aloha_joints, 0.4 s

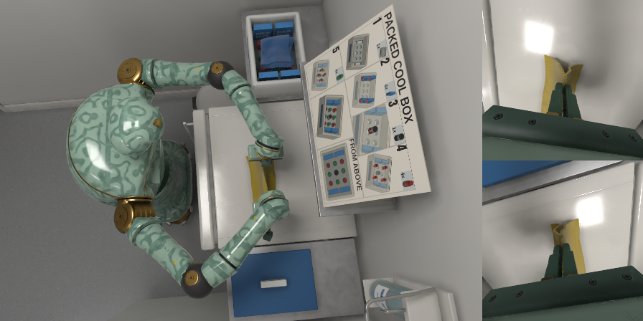R joints 142 42 -113 94 -101 109 -80, 565 -241 110, 0 0 -100, -100 -3 0, 4. L joints 123 -4 -84 63 -123 126 115, 560 -57 110, -1 1 -100, 100 2 -1, 4. Torso joints 156. Base. Camera 470 -306 1277, 1 21 -98, 100 -5 0
[2.138, -0.065, -1.472, 1.096, -2.154, 2.205, 2.006, 0.04, 2.475, 0.733, -1.974, 1.633, -1.760, 1.895, -1.395, 0.04, 0.156, 0.000, 0.000, 0.000]

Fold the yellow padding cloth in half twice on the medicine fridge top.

[2.192, -0.008, -1.499, 1.068, -2.131, 2.244, 1.915, 0.00, 2.477, 0.619, -1.950, 1.512, -1.735, 1.931, -1.421, 0.00, 0.156, 0.000, 0.000, 0.000]
